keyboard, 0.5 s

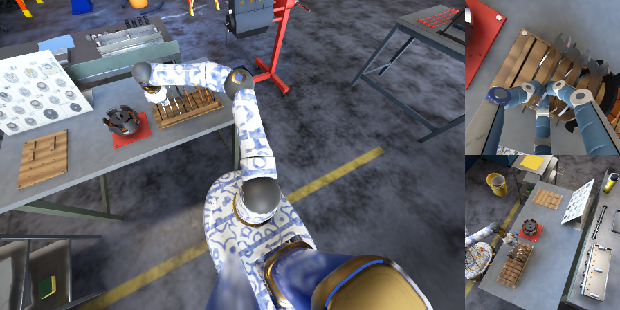R -355 554 600, -23 87 45, 89 0 45, 4, tips 0 -11 147, 8 5 148, -8 6 147. Base. Camera 688, 0 88 47, 100 0 0

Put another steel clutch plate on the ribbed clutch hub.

> z48 thumb 0 37 -29 index -37 -22 -48 middle 37 -22 -47
